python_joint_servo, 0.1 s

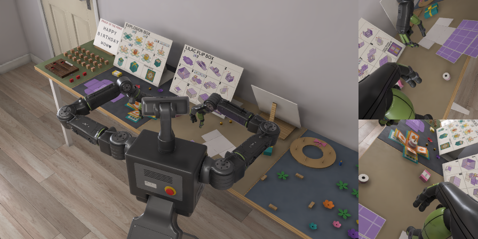R joints 90 25 -83 100 77 -61 22, 481 37 101, 1 0 -100, 57 82 0, 37, tips 15 21 124, 23 73 125, 6 73 125, -10 40 66, -21 39 59. L joints 90 80 -73 121 107 -69 -13, 388 262 154, 1 0 -100, -58 81 0, 62, tips 15 -8 124, 23 -85 126, 6 -85 125, -10 -40 66, -22 -39 60. Torso joints 286. Base. Camera -935 -443 1340, 72 29 -63, 37 -93 -1
right.servo_j([1.564, 0.437, -1.457, 1.740, 1.350, -1.069, 0.382])
right.gripper.move(0.037)
right.move_thumb(0.015, 0.021, 0.124)
right.move_index(0.023, 0.073, 0.125)
right.move_middle(0.006, 0.073, 0.125)
right.move_ring(-0.010, 0.040, 0.066)
right.move_little(-0.021, 0.039, 0.059)
left.servo_j([1.578, 1.394, -1.270, 2.107, 1.867, -1.200, -0.228])
left.gripper.move(0.062)
left.move_thumb(0.015, -0.008, 0.124)
left.move_index(0.023, -0.085, 0.126)
left.move_middle(0.006, -0.085, 0.125)
left.move_ring(-0.010, -0.040, 0.066)
left.move_little(-0.022, -0.039, 0.060)
torso.move(0.286)
base.move(0.000, 0.000, 0.000)

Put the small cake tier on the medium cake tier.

right.servo_j([1.552, 0.574, -1.438, 1.771, 1.436, -1.057, 0.229])
right.gripper.move(0.038)
right.move_middle(0.006, 0.072, 0.125)
right.move_little(-0.021, 0.040, 0.060)
left.servo_j([1.577, 1.313, -1.389, 2.149, 1.798, -1.086, -0.209])
left.move_little(-0.021, -0.039, 0.060)
torso.move(0.284)
